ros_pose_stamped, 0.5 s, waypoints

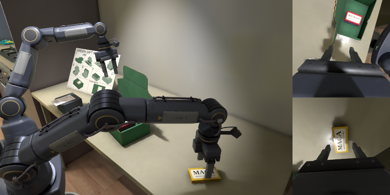R 578 -504 57, 0 0 -100, -51 -86 0, 72. L 531 107 237, 3 -23 -97, -97 -23 2, 55. Base. Camera 130 -807 599, 50 73 -46, 82 -57 -2
right_pose: {position: {x: 0.5776, y: -0.5037, z: 0.0571}, orientation: {x: 0.965, y: -0.264, z: 0.001, w: 0.001}}
right_gripper: {position: 0.0722}
left_pose: {position: {x: 0.5310, y: 0.1070, z: 0.2367}, orientation: {x: 0.780, y: -0.614, z: 0.084, w: 0.081}}
left_gripper: {position: 0.0546}
base: {forward: 0.0000, left: 0.0000, turn_left: 0.000}

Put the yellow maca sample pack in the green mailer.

right_pose: {position: {x: 0.5783, y: -0.5040, z: 0.0563}, orientation: {x: 0.965, y: -0.264, z: 0.000, w: 0.001}}
left_pose: {position: {x: 0.5650, y: 0.1055, z: 0.2326}, orientation: {x: 0.710, y: -0.692, z: 0.090, w: 0.092}}
left_gripper: {position: 0.0456}
base: {forward: 0.0001, left: -0.0001, turn_left: 0.000}
